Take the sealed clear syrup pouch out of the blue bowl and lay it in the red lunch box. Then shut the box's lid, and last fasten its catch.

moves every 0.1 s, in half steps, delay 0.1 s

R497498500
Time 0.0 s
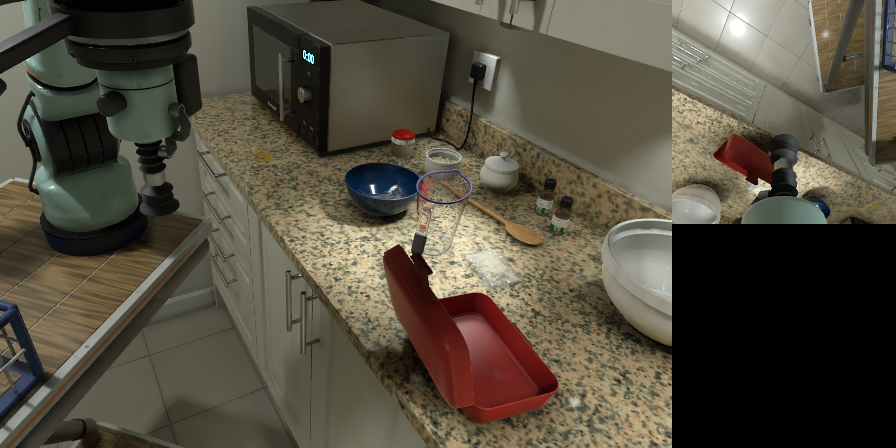C533 R473545318500600500404500529040e428494401

R500502508
R504508521500498500500
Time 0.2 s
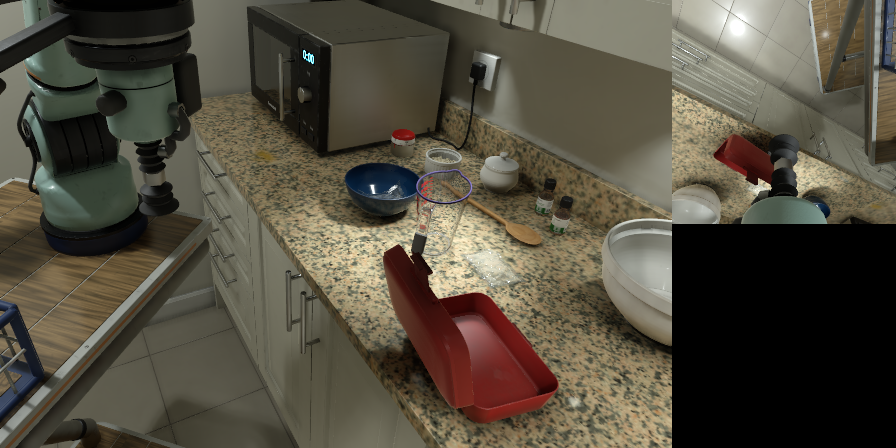C533 R473545319500600500404500529040e428494401

R511516541500496500500
R518524563500496500500
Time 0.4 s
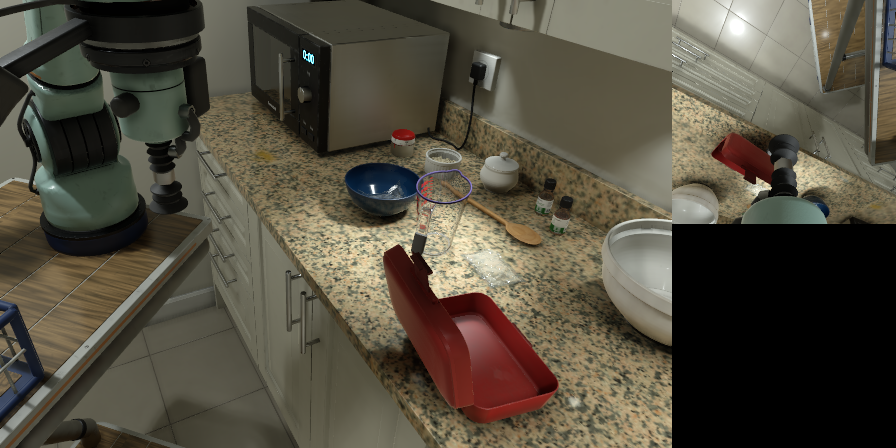C533 R474546322500600500404500528040e428494402

R521530581500494500500
R525534591500494500500
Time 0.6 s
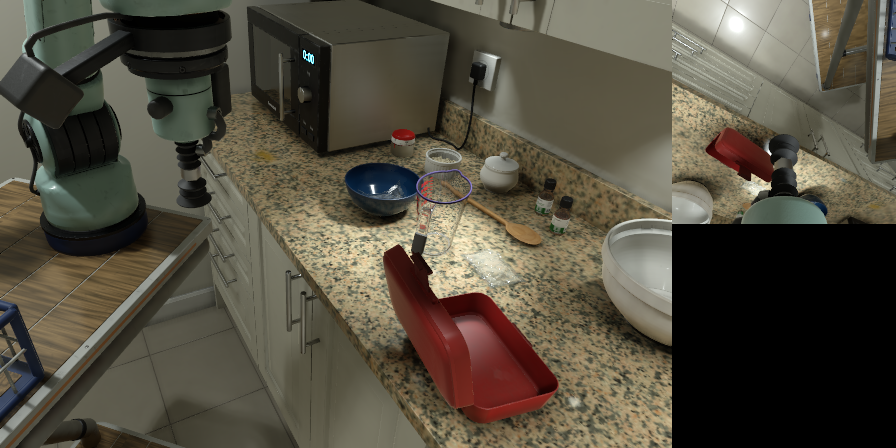C533 R477549329500600500404500526040e427492407

R528536597501494499500
R528536597501492499500
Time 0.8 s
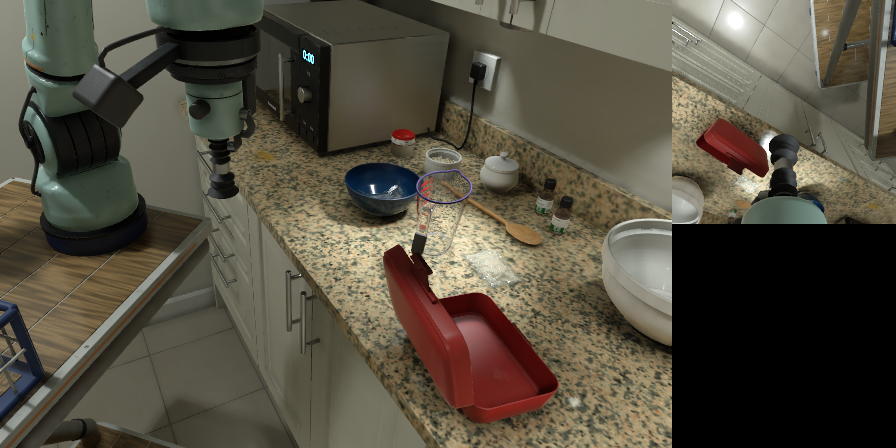C533 R480553340500600500403500524040e425489412

R527536596500492500500
R528538597500494500500
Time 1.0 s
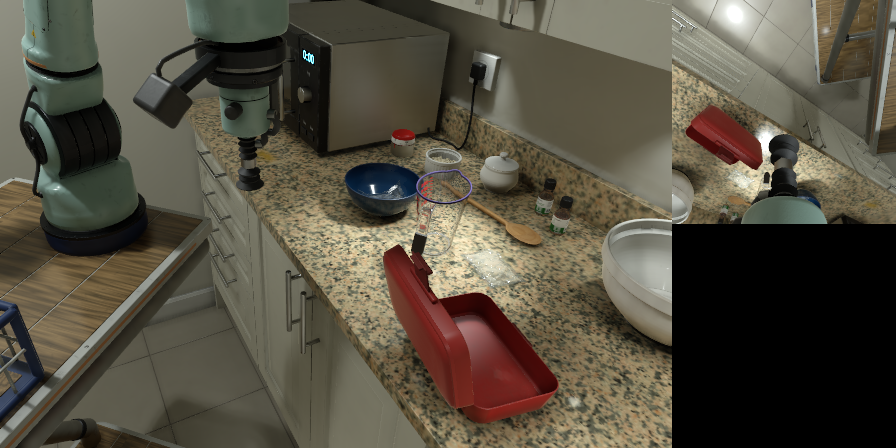C533 R484558351500600500402500521040e423487417

R528536597500494500500
R528536597500492500500
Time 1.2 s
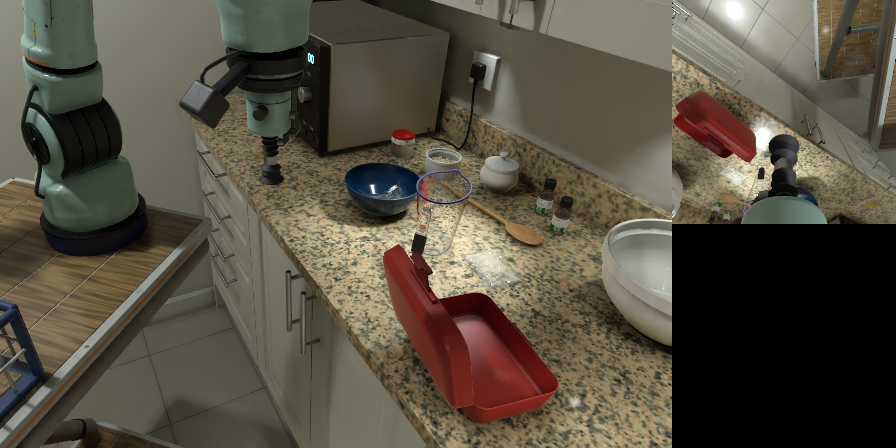C533 R488562361500600500402500519040e422486422

R527536596501492499500
R528538597501494499500
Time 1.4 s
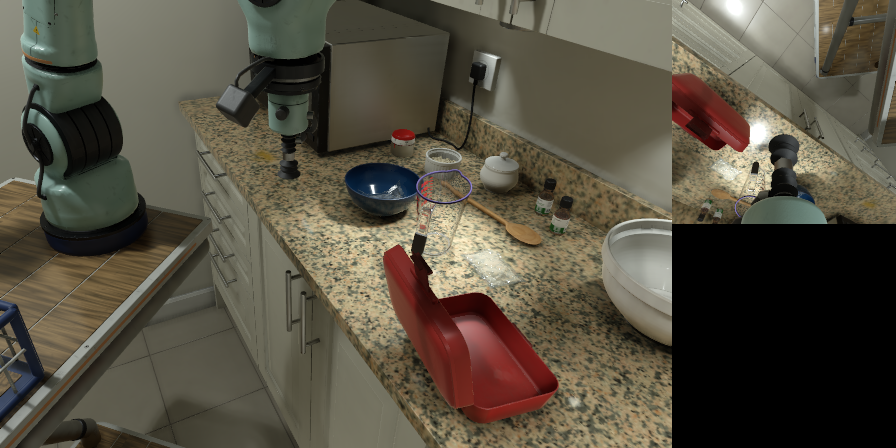C533 R491566372500600500401500516040e421486425

R529536596500494500500
R529536596500492500500
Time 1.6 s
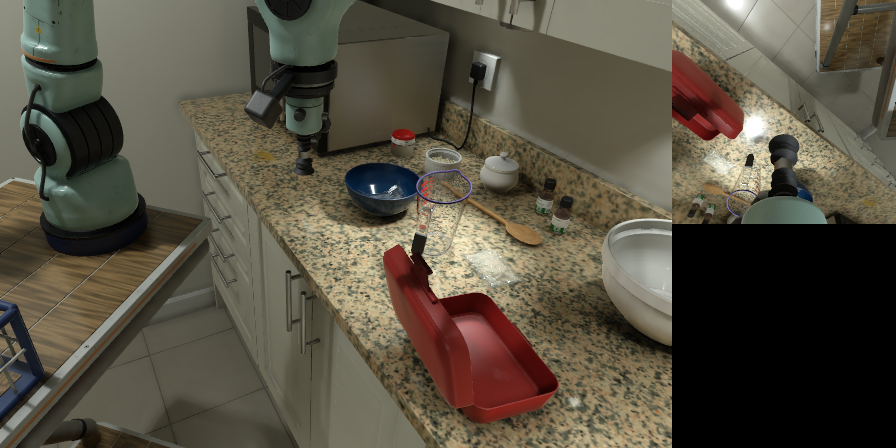C533 R495570383500600500401500513040e420485428

R527538596500492500500
R527538596501494499500e511502509
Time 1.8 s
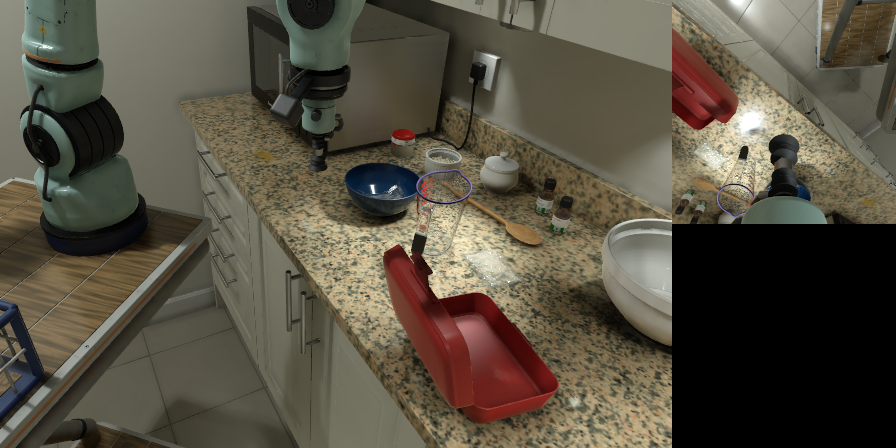C533 R498575394500600500401500510040e421485430

R528536597501494499500e517504506
R529536596500492500500
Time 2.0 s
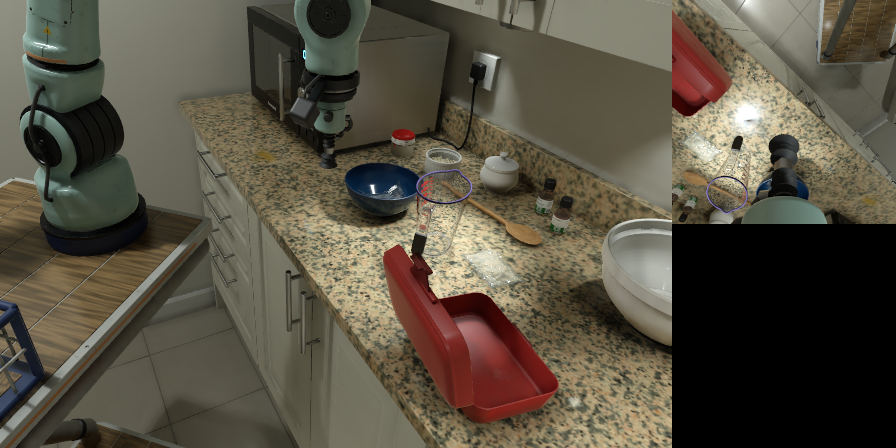C533 R502579404500600500400500508040e422485431

R528538597500492500500
R527536596501494499500
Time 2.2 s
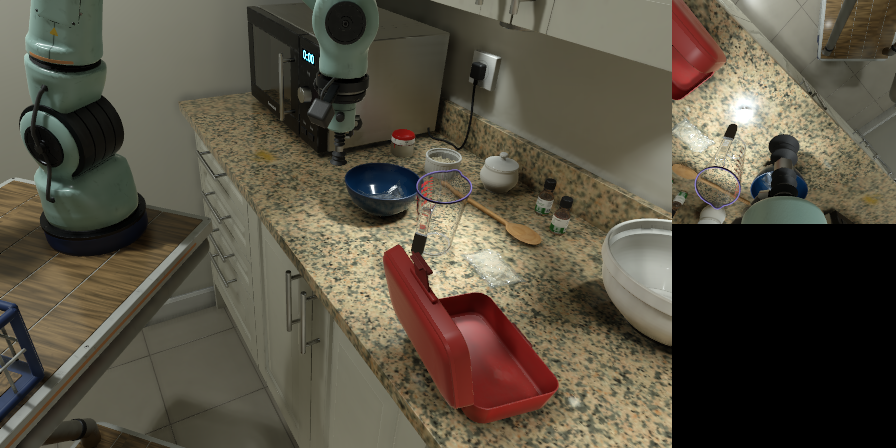C533 R505584415499600500400499505040e425486432

R527536596501494499500
R529538596501492499500
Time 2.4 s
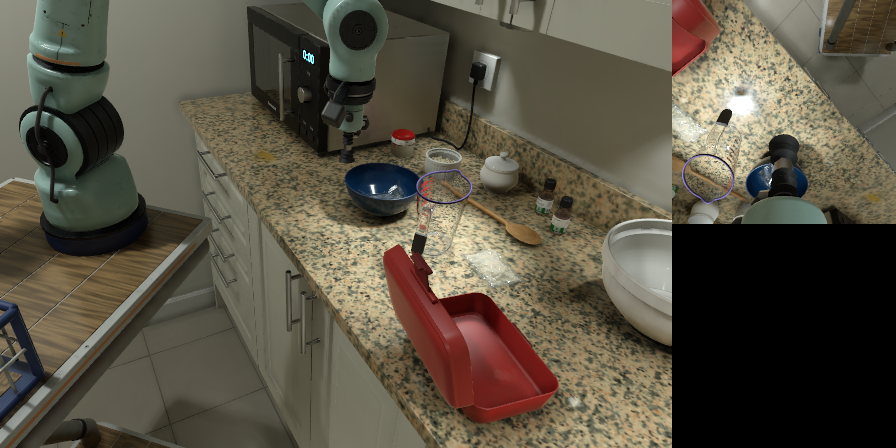C533 R509588426500600500400500502040e429487434

R528540594500492500500
R528540594500492500500
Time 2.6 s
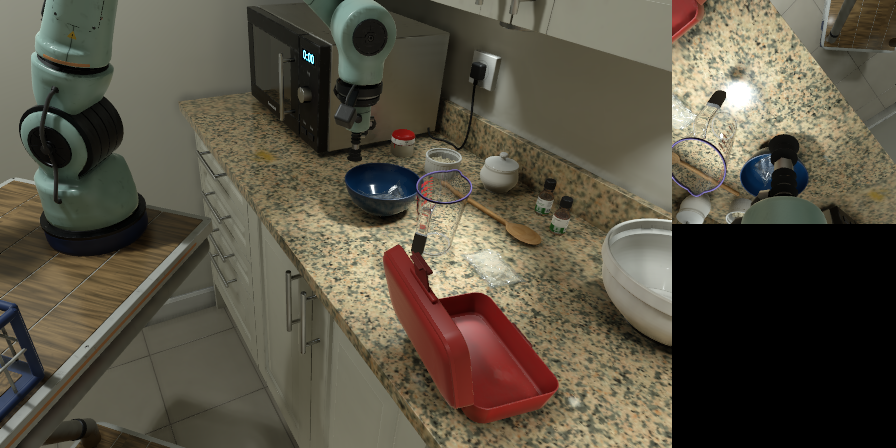C533 R512592436500600500400500499040e433489436

R527540596501494499500
R528542594501494499500e552526523
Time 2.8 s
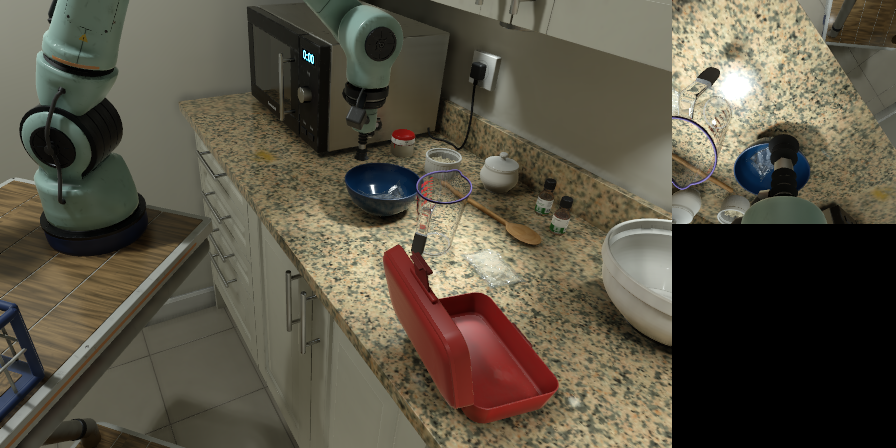C533 R516597447500600500400500497040e439491438

R527544593501492499500
R527544593501492499500
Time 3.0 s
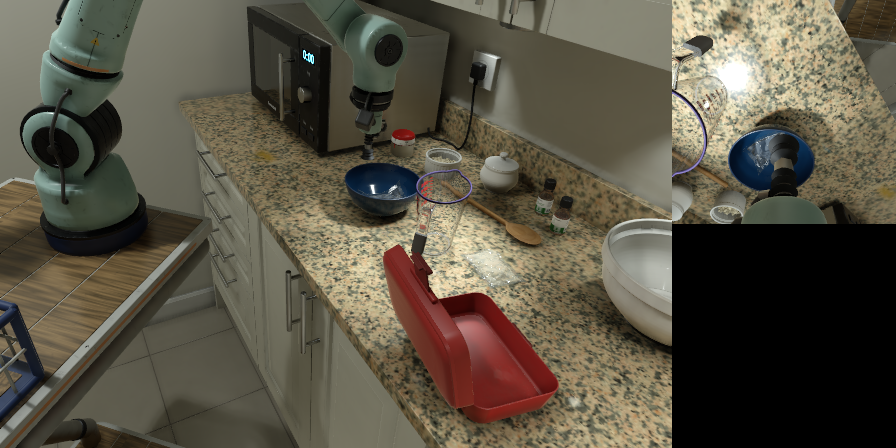C533 R519602457500600500400500494040e445494441

R525546591500494500500
R527548590500494500500
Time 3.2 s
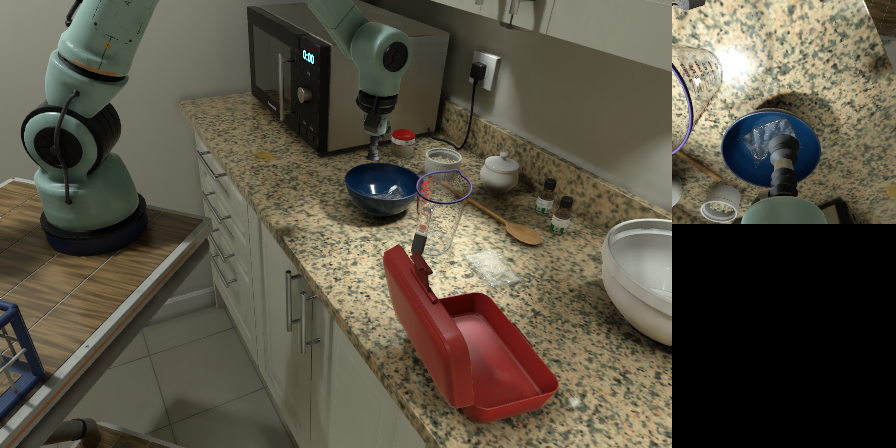C533 R523607468500600500400500491040e451497445

R524548584501494499500
R520548574500494497500
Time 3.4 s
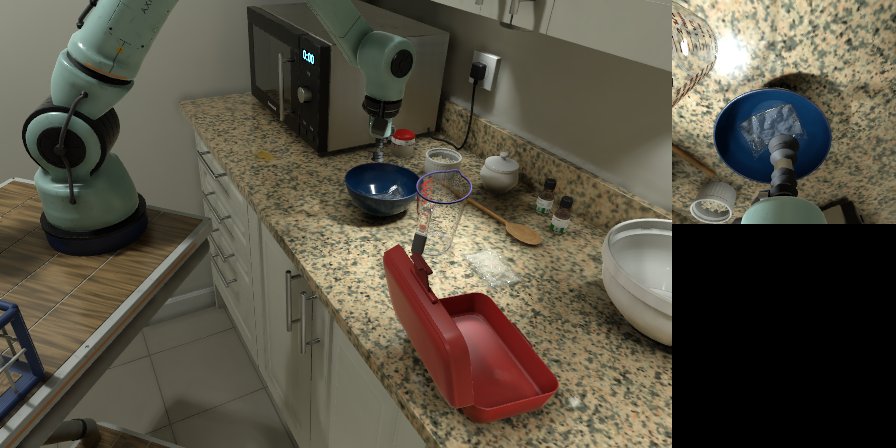C533 R526613478499600500401499489040e457502450

R515538557500494497500
R510526540
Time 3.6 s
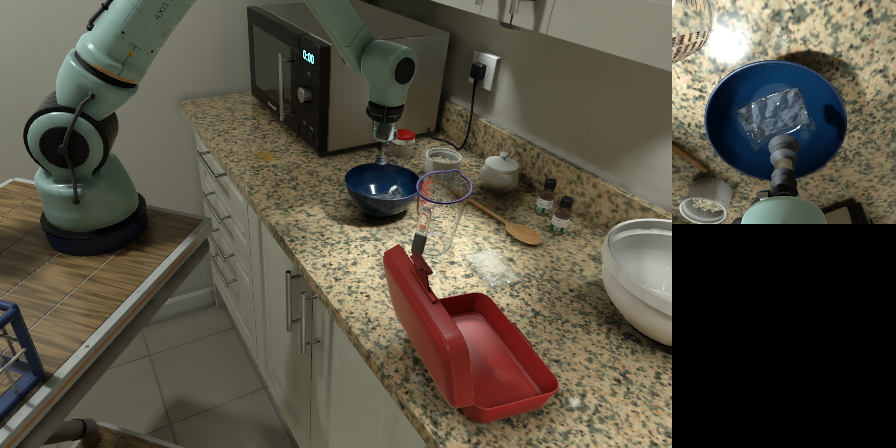C533 R528618486500600499401500487040e462506454

R505514520
R500504506
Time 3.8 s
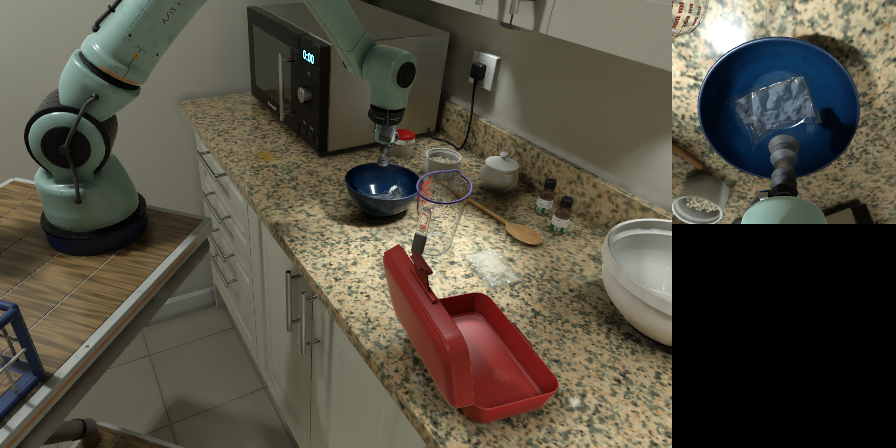C533 R530621489500600500401500486040e465509457

R499498499500498500500
hold
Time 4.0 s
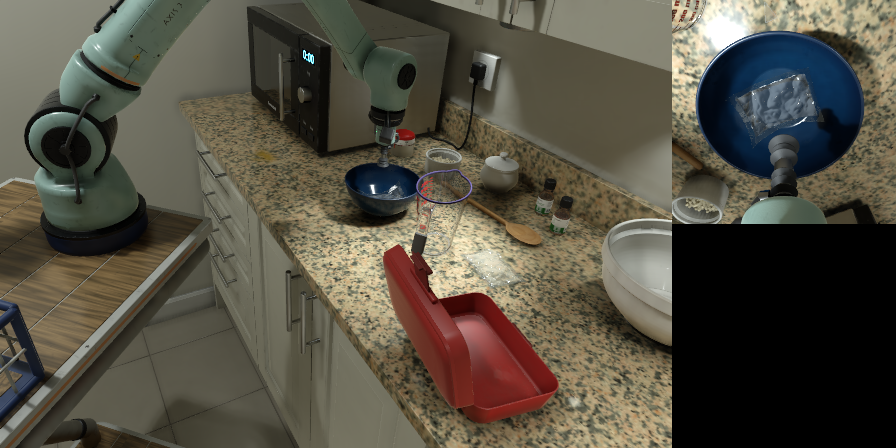C533 R530622490500600500401500486040e465510458

hold
R496498498500504500500
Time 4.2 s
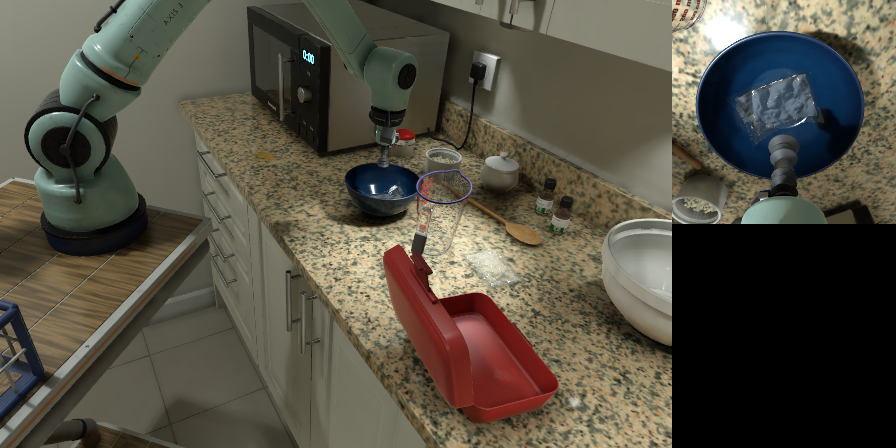C533 R530622490500600500401500485040e466510458

R497500500500508500500
R499504499501514499500
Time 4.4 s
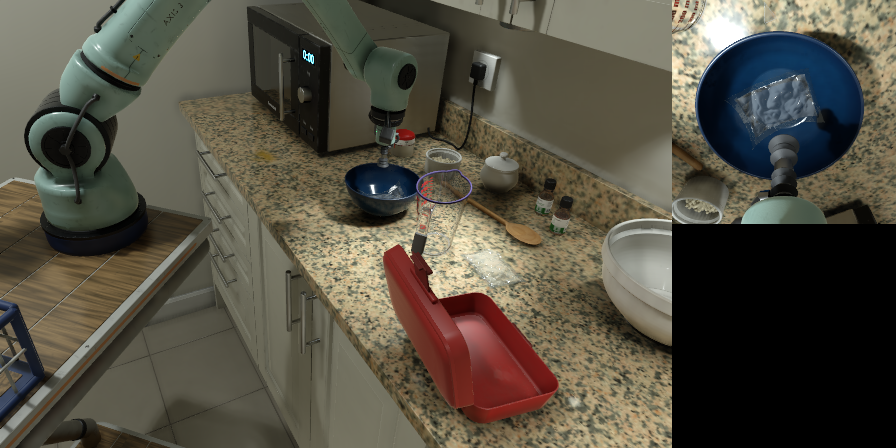C533 R530622490500600500401500487040e466510458

R500508497501522499500
R500512500500528500500
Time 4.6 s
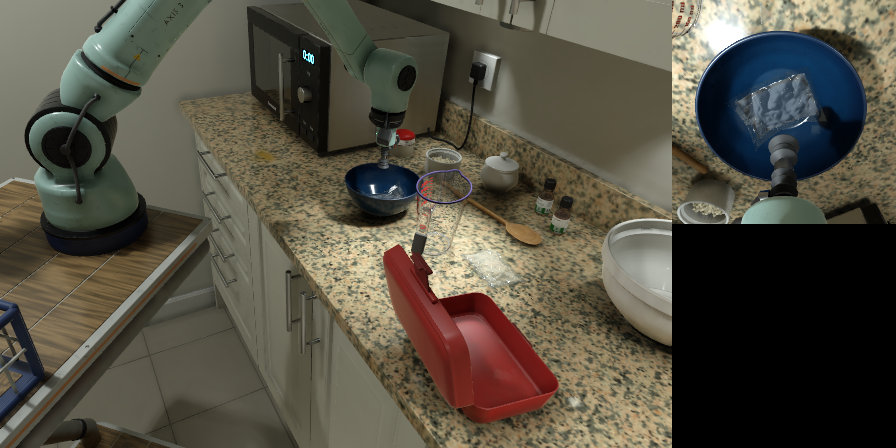C533 R530623489501600500400501493040e466510459

R500516500500532500500
R501516499500534500500
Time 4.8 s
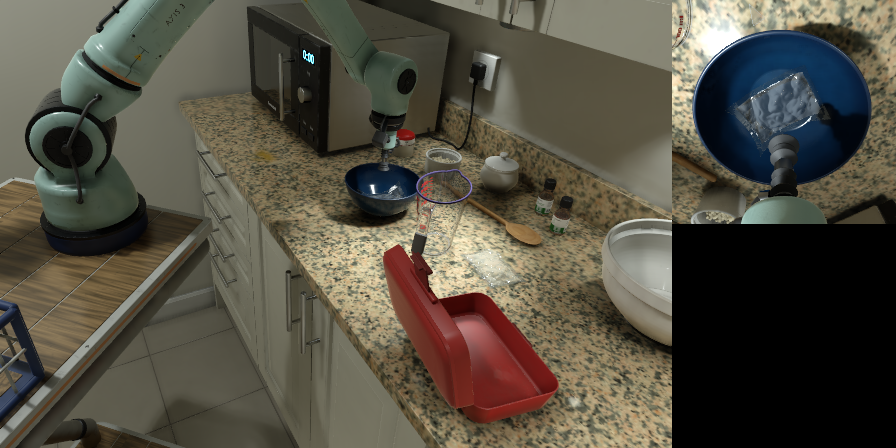C533 R531624490500600500400500505040e466511460

R500516500500534500500
R500516500500534500500
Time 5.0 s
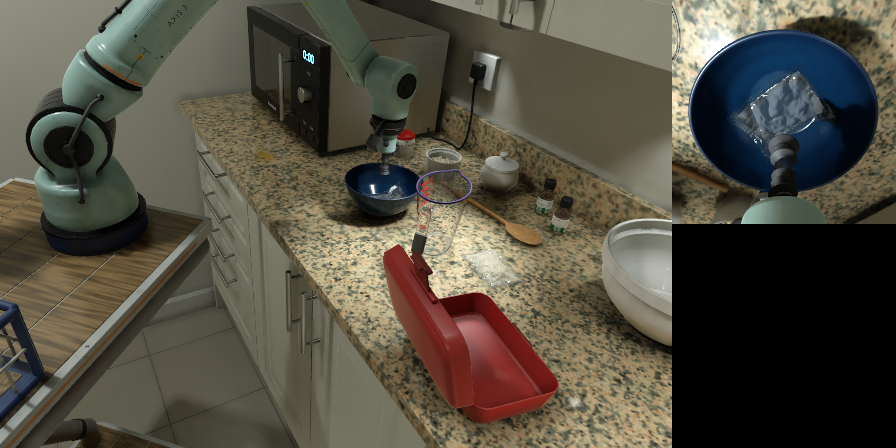C533 R531627490500600500402500518040e467512462

R501516499500536500460
R501518499500536500500
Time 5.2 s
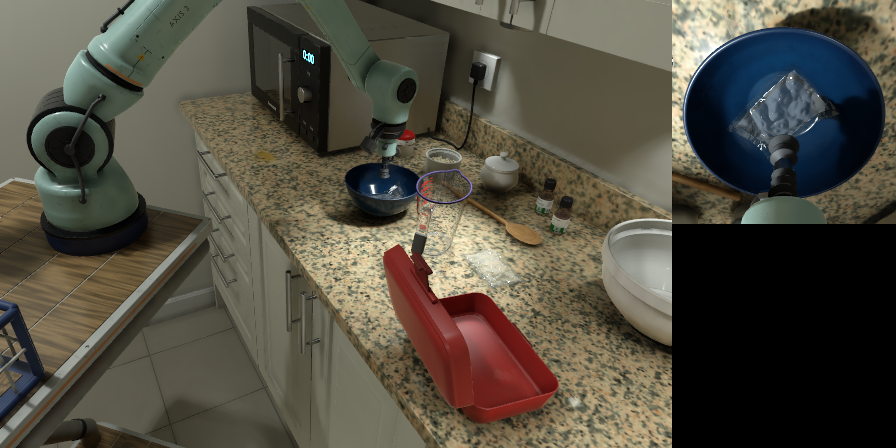C533 R531629490500600500405500531040e467513464

R500520500500534500500
R501522499501532499500
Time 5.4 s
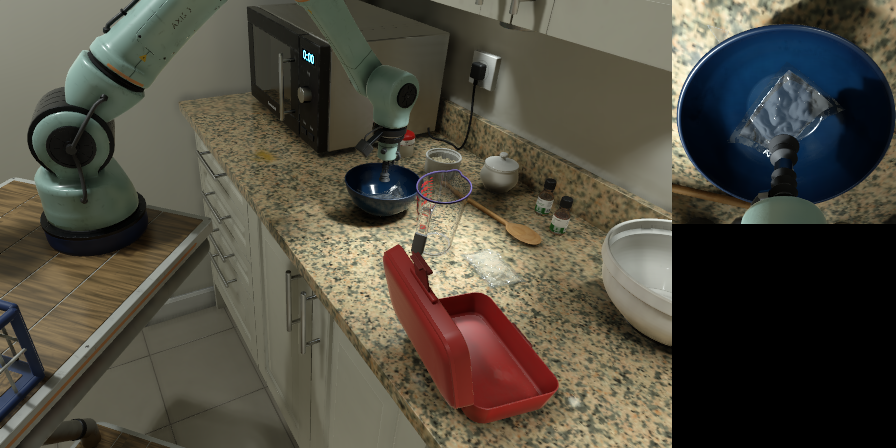C533 R532631490500600500410500543000e468515466

R501528499501532499500
R500534500500526500500
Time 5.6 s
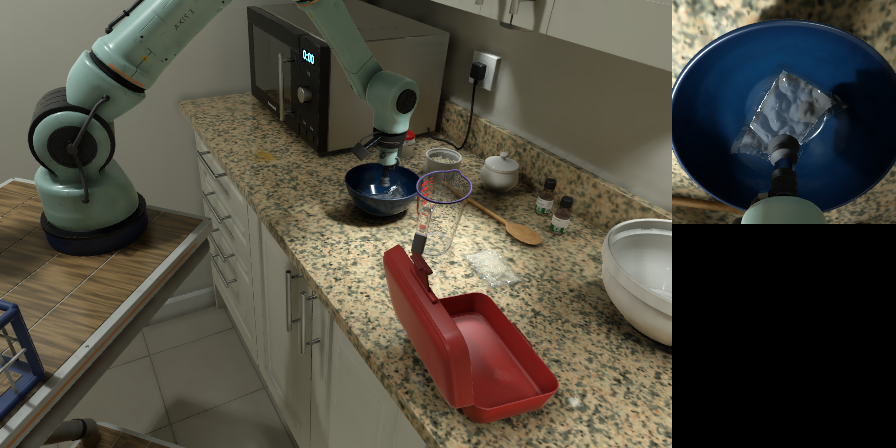C533 R532634490500600500416500554000e469517468

R499540501500516500500
R499538499e520524506
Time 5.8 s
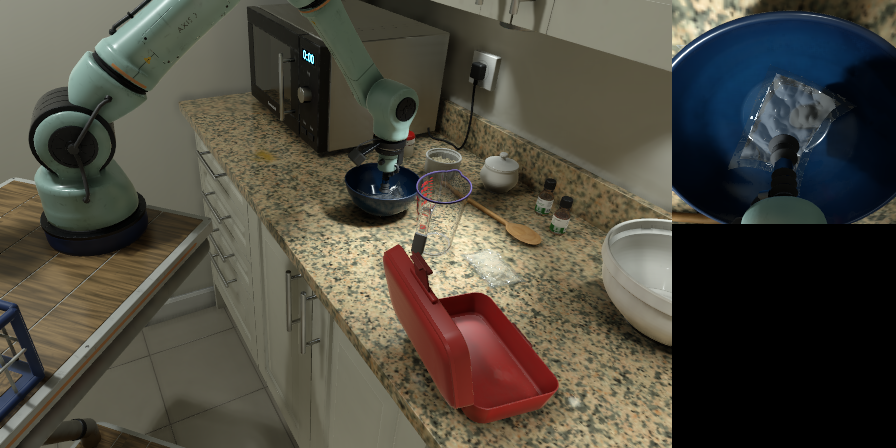C533 R532639490500600500421500561000e470519470

R497530497
R497516497
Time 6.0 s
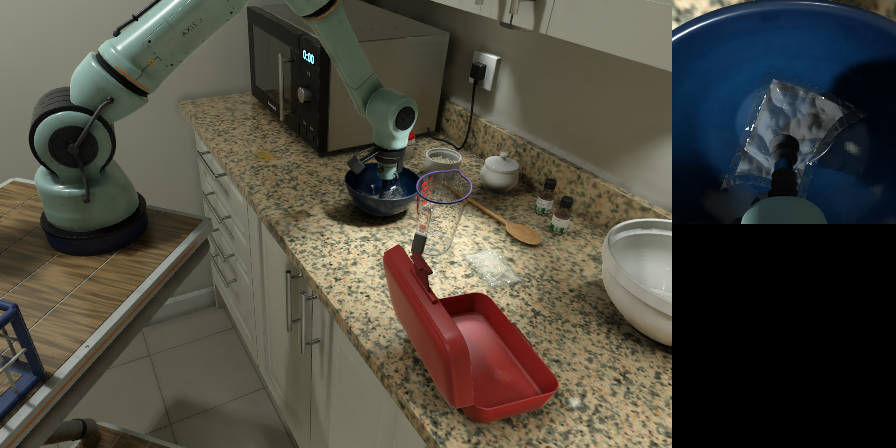C533 R533643490500600500422500563000e472522471

R496506498
R496498498500500500500
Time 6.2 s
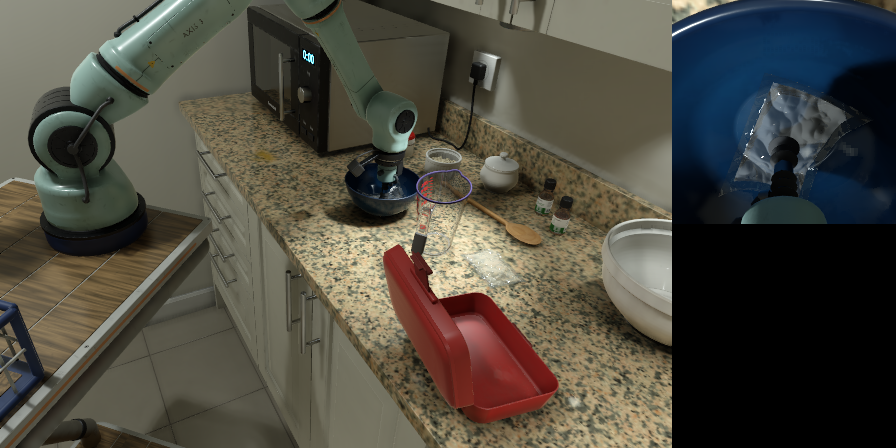C533 R533644490500600500422500563000e473523471

R496488498
R497468500
R497448500
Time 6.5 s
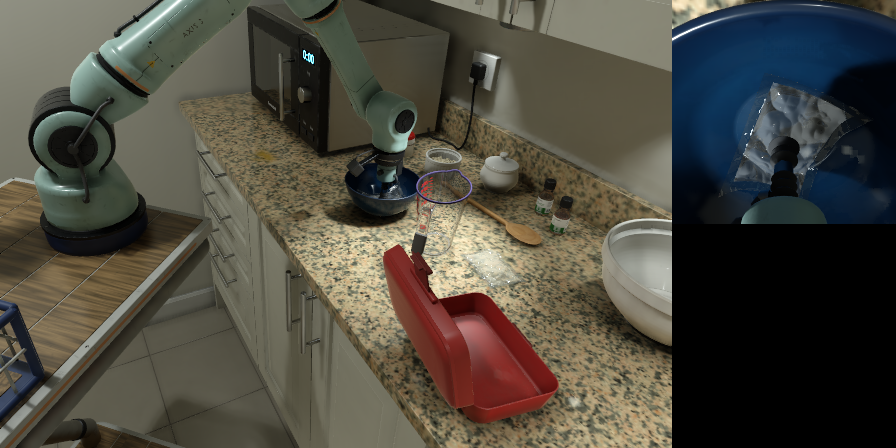C533 R532643490500600500422500563000e473522471

R499430499
R497414497
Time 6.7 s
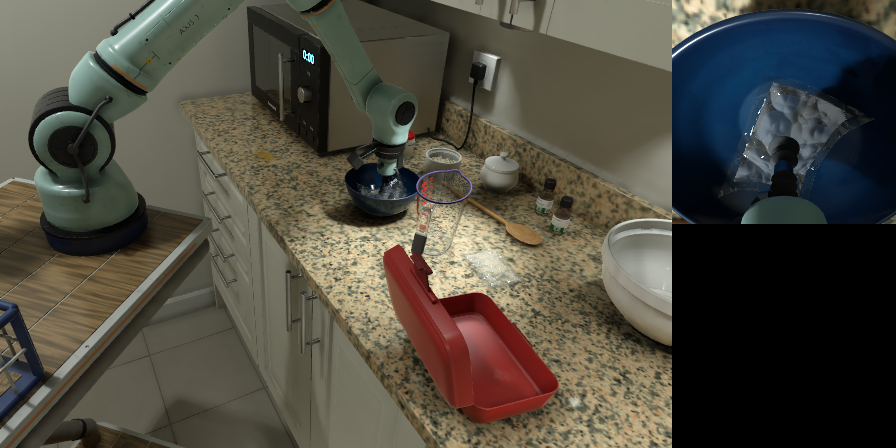C533 R532638490500600500422500563000e471519470

R495408491
R492408486
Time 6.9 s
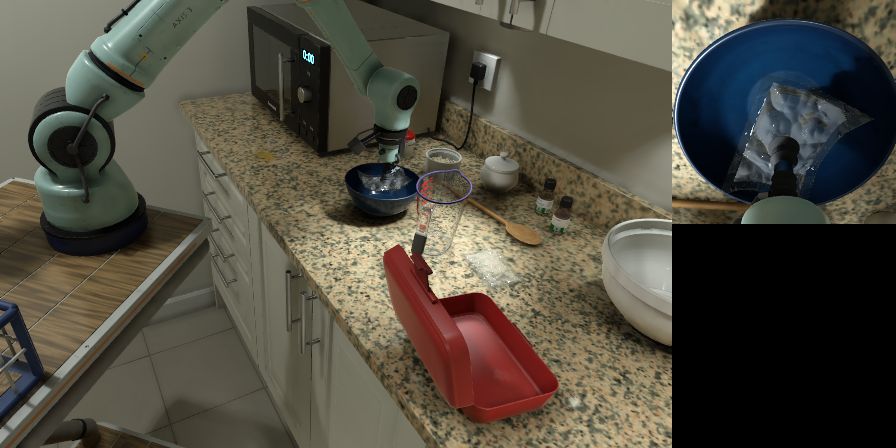C533 R532629490500600500422500563000e467514468

R489418483
R489430483
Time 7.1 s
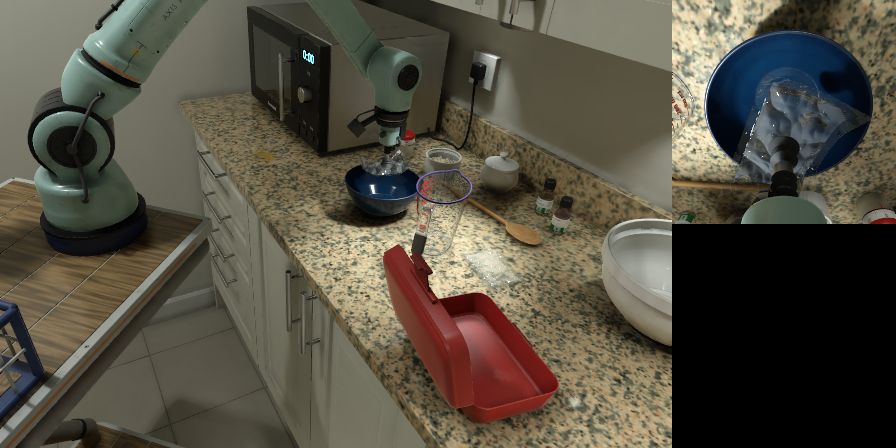C533 R532619488500600500422500563000e462509465

R491448484
R492464488
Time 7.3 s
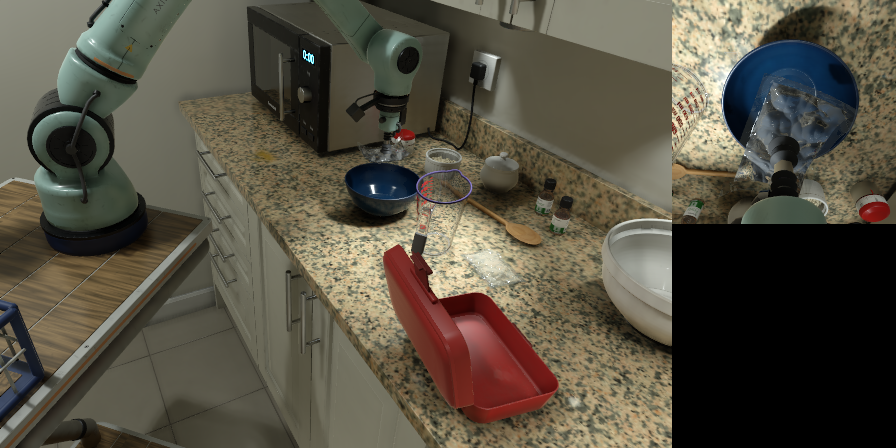C533 R530611487500600500422500563000e458505463

R496480493
R497490497
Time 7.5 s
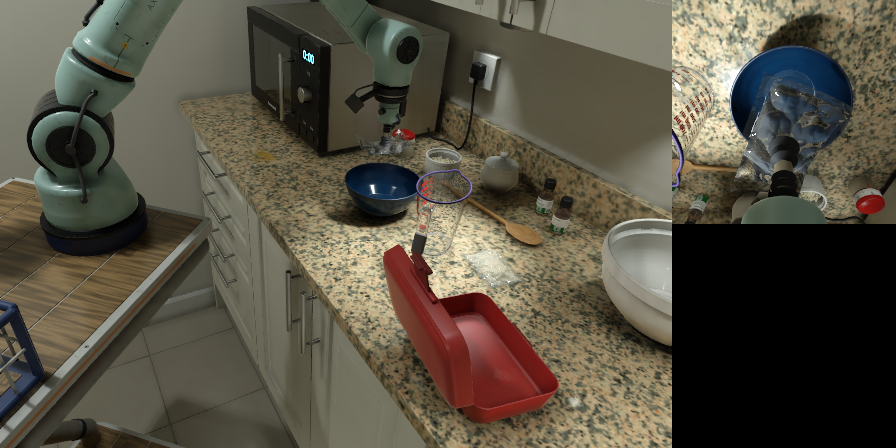C533 R530608485500600500422500563000e456503462

hold
R499498499
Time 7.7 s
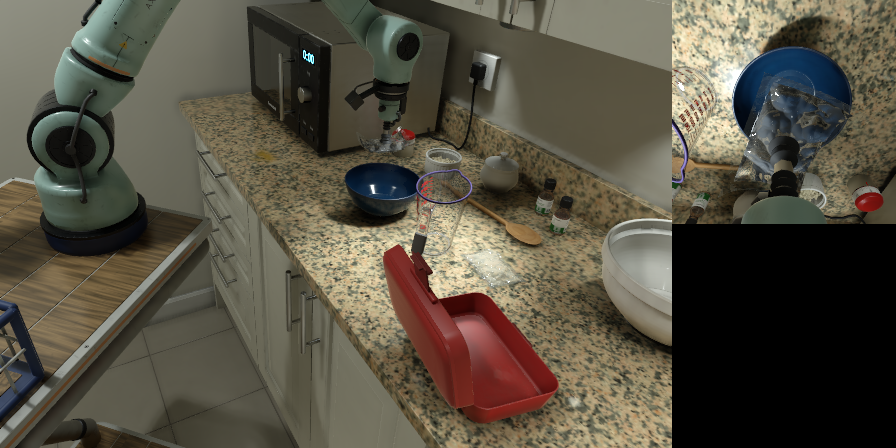C533 R530607485500600500422500563000e456503461

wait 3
R496496498
hold
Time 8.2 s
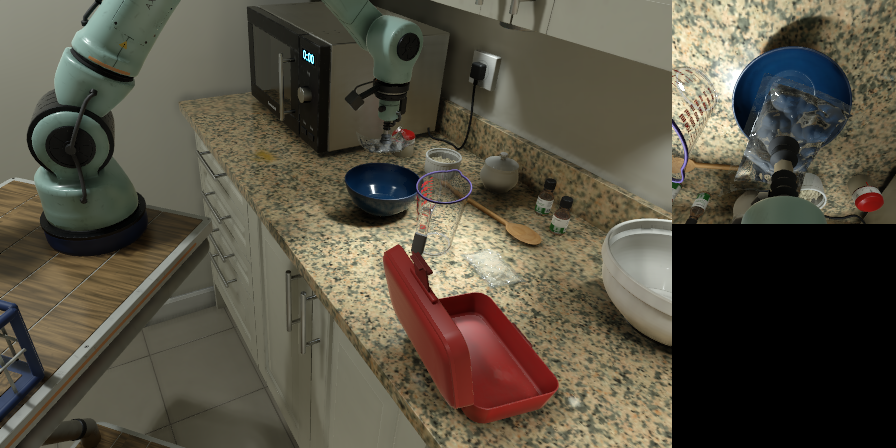C533 R530607485500600500422500563000e456503461

R497496497
hold
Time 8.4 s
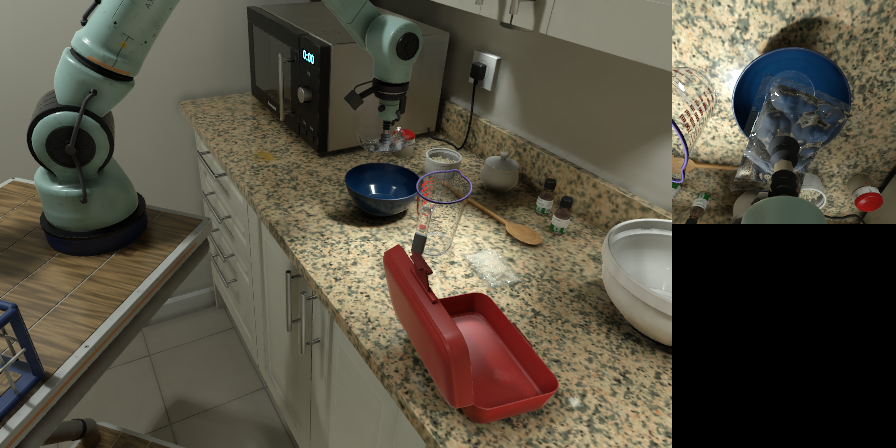C533 R529606485500600500422500563000e456503461

hold
R500496489500496500500
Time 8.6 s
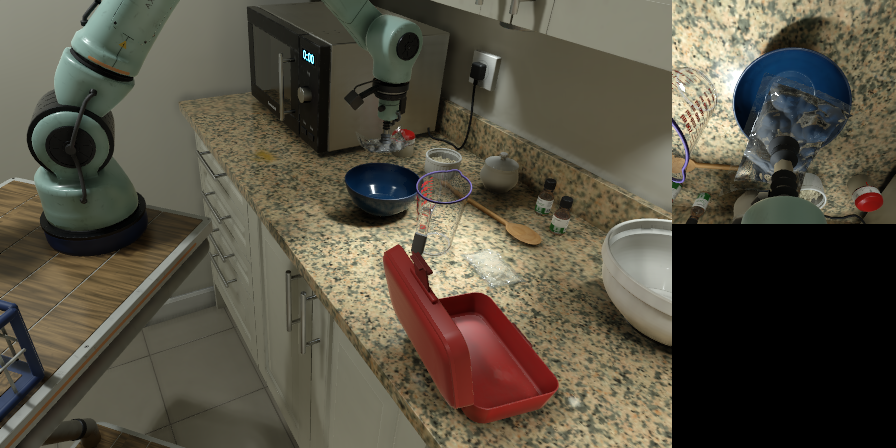C533 R529606485500600500422500563000e456503461

R506496475500490500500
R511496457500482500500
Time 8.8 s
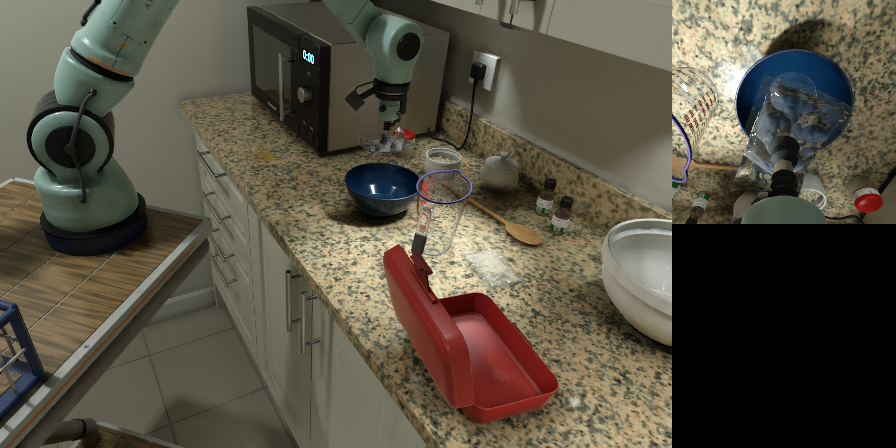C533 R530606483500600500421500561000e456503461

R516496441500474500500
R519496427501470501500
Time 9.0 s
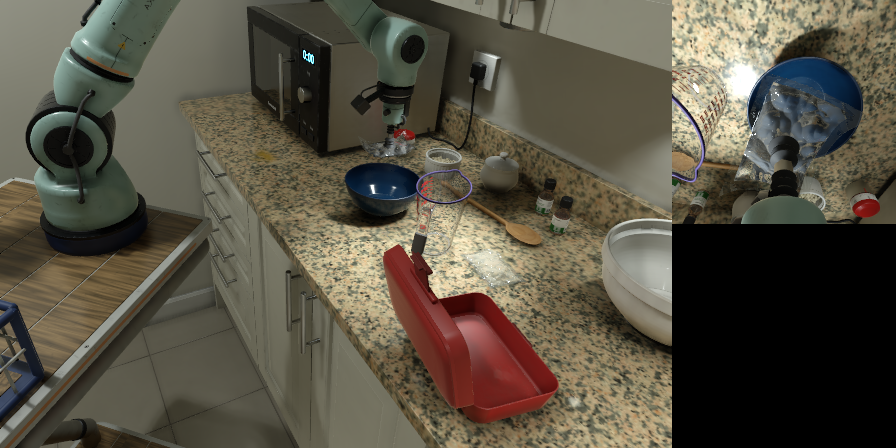C533 R532606478500600500416500554000e457503458

R521496420501466501500
R523494416500464500500
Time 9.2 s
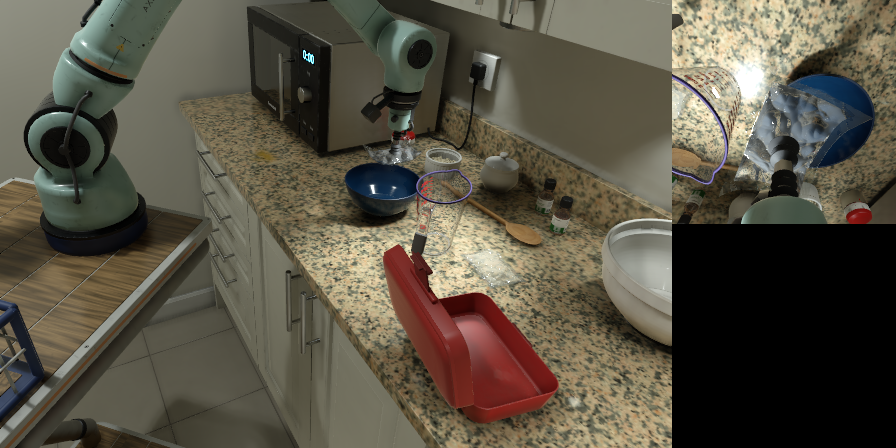C533 R534606470499600500410499544000e458503454

R524494417500464500500
R524494417500466500500
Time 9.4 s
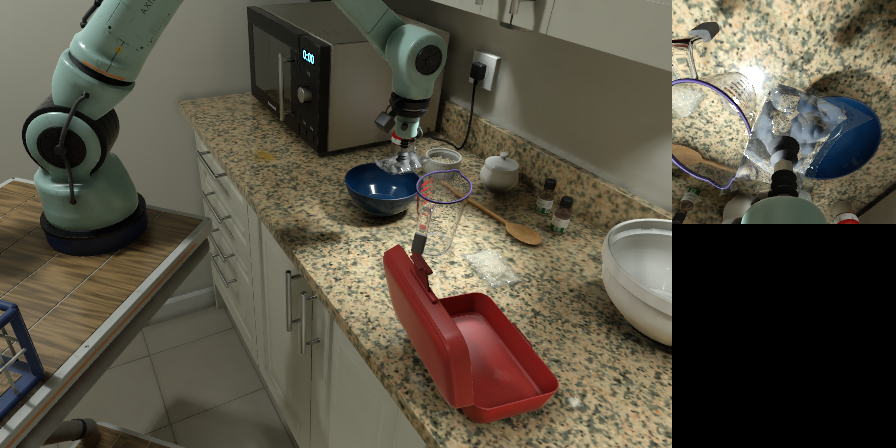C533 R536606461499600500405499531000e459503449

R523494416500466500500
R523494416500464500500e515510445
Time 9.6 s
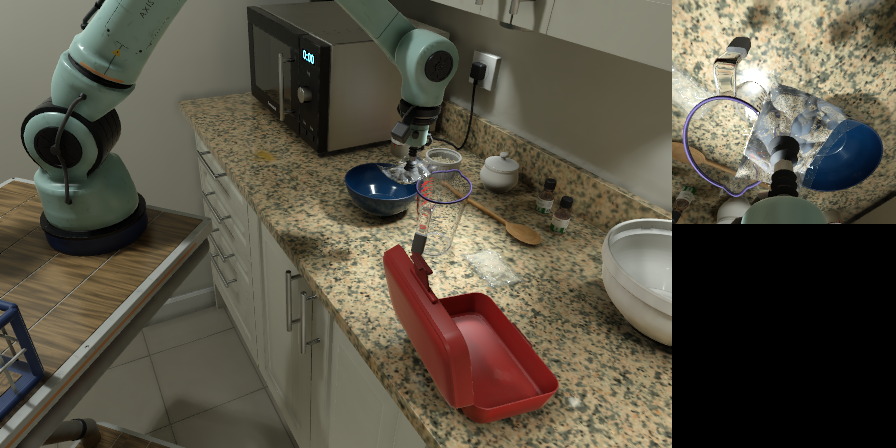C533 R539605452498600500402498518000e461504444

R524496417501464501500
R521498417501464501500
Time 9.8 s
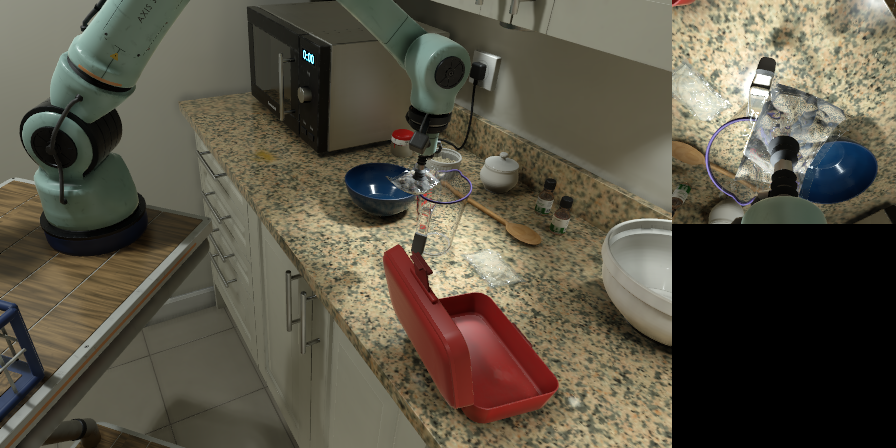C533 R542605442498600500400498504000e462505438

R521496417500464500500
R521496417500464500500
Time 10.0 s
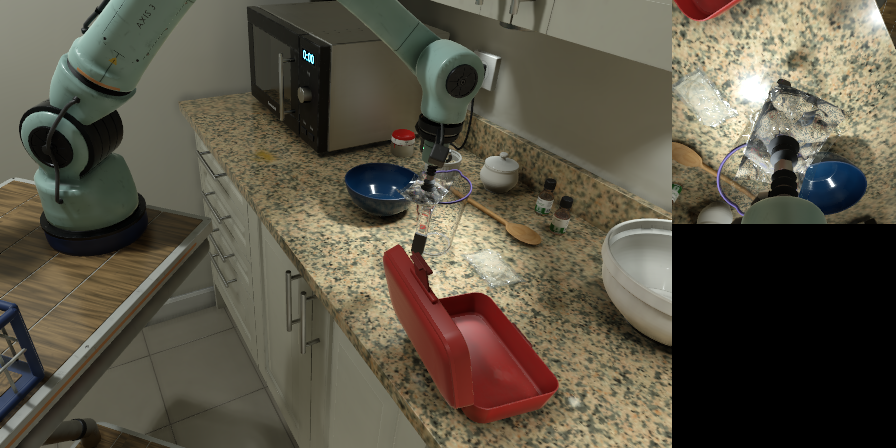C533 R544605433497600500401497490000e464506432

R524496417500464500500
R524496417500466500500
